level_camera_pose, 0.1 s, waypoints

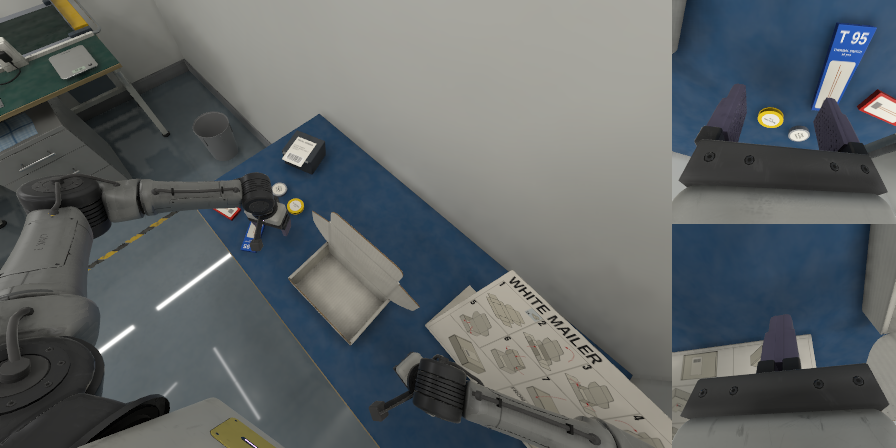R 165 673 -55, 0 100 0, -60 0 80, 0. L -184 706 331, 0 100 0, -96 0 29, 76. Base. Camera 820, 0 90 43, 100 0 0
R541668236500600500440500580000 L454676333500600500404500529076 B500500500

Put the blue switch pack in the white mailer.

L436684339500600500403500523076
